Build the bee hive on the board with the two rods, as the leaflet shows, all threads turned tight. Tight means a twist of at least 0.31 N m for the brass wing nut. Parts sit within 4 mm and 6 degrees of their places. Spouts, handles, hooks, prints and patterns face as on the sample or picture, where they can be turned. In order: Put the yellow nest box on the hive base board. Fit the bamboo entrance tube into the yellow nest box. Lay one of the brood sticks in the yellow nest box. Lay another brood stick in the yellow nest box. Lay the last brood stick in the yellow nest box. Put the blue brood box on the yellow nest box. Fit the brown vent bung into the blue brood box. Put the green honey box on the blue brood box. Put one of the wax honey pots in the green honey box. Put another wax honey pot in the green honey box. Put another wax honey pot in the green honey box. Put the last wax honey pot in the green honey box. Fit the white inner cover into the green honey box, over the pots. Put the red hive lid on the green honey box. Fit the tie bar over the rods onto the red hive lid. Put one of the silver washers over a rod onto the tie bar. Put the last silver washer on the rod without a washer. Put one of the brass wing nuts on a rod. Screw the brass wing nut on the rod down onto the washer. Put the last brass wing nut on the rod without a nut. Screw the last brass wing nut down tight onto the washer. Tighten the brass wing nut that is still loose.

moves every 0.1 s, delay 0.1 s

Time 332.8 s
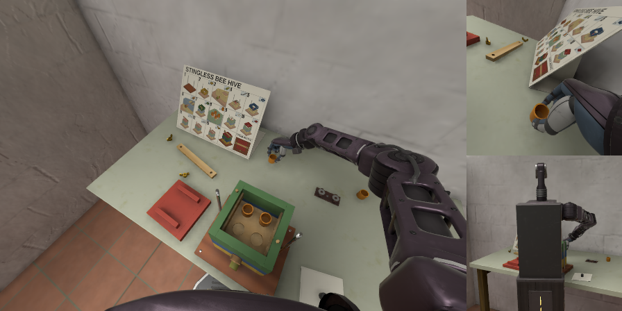C552 R539642358477595480435500576014t513520604i512556605m506537557r492534551l483533546e581571293

R483458473500485500500
R482457471499483500500
R482456470499483500500t501508499m500501499r500501499l500501499
R482456470500483500500e509473496
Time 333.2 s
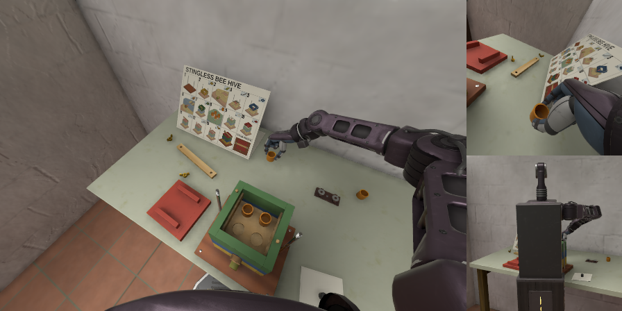C552 R532623346482595475419500559014t512520604i513556605m506537555r492534549l482533544e589556290

R481457468500482500500
R482459467499482500500
R483464465499482500500r500501499
R484472461499483500500
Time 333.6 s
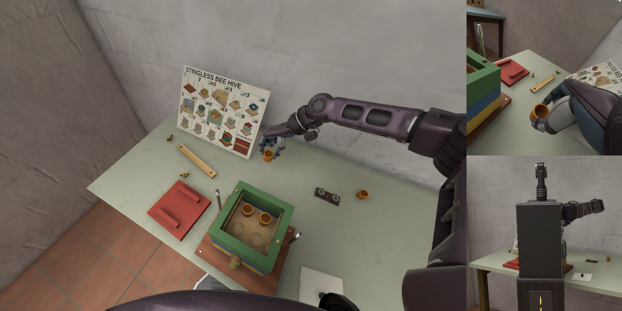C552 R526606333489595472407500537015t513520605i513556605m506538554r492535549l482534544e592546288

R485481456499483501500e506487493
R487490451499483501500
R488496447500482500500
R489498446500482500500
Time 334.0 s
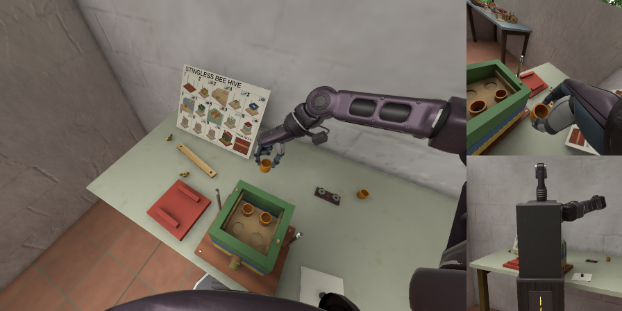C552 R521599314496595470401500514015t513520605i513556605m506538554r492535548l482534544e595541285

R489499446499483500500e504498496
R488500446499483500500e501497499
R488501447499484500500e499498501
R490502453499485500500e498499503
